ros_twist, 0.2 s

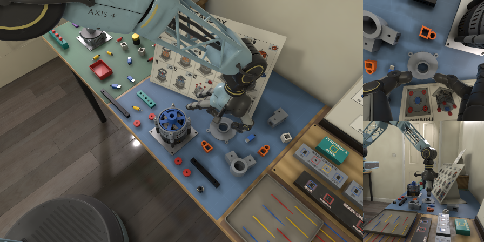R 746 -391 53, 0 3 -100, 2 100 3, 48, tips 0 -37 158, 30 125 157, 0 34 160, -30 125 157. Camera 331 -525 746, 41 31 -86, 58 -82 -2

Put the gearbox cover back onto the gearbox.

twist: {linear: {x: 0.001, y: 0.000, z: -0.087}, angular: {x: 0.00, y: 0.00, z: -0.04}}
gripper: {position: 0.048}
thumb: {thumb_x: 0.000, thumb_y: 0.000, thumb_z: 0.000}
index: {index_x: 0.000, index_y: 0.000, index_z: 0.000}
middle: {middle_x: 0.000, middle_y: 0.000, middle_z: 0.000}
ring: {ring_x: 0.000, ring_y: 0.000, ring_z: 0.000}
